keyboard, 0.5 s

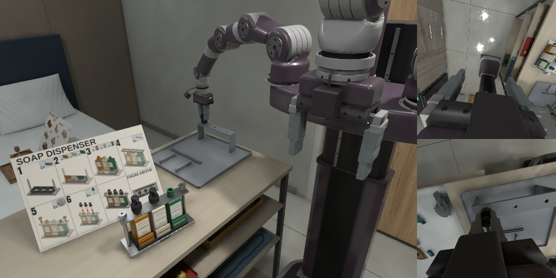R -45 552 1329, 0 100 0, 72 0 -69, 20. L 171 228 375, 0 100 0, -72 0 70, 94. Base. Camera 692, -2 45 89, 100 4 0

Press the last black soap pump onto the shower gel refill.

R> r85 s4 q1 x20
